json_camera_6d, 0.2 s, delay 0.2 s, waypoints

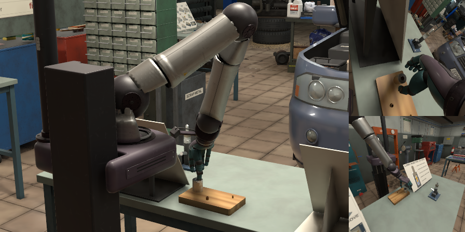R 73 184 1890, 2 96 27, -18 -26 95, 60, tips 15 9 125, 21 84 126, 4 84 125, -13 85 122, -28 87 110. Base. Camera 1619, -2 -96 -27
{"arm": {"position": [0.073, 0.184, 1.890], "rotation": [-0.983, 0.065, -0.173, -0.184, -0.262, 0.947], "gripper": 0.060, "thumb": [0.015, 0.009, 0.125], "index": [0.021, 0.084, 0.126], "middle": [0.004, 0.084, 0.125], "ring": [-0.013, 0.085, 0.122], "little": [-0.028, 0.087, 0.110]}, "base": [0.000, 0.000, 0.000]}

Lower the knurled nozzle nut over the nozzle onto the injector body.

{"arm": {"position": [0.073, 0.199, 1.894], "rotation": [-0.984, 0.057, -0.168, -0.177, -0.267, 0.947], "gripper": 0.051, "thumb": [0.015, 0.014, 0.125], "index": [0.021, 0.080, 0.126], "middle": [0.004, 0.079, 0.125], "ring": [-0.013, 0.080, 0.122], "little": [-0.028, 0.084, 0.110]}, "base": [0.000, 0.000, 0.000]}
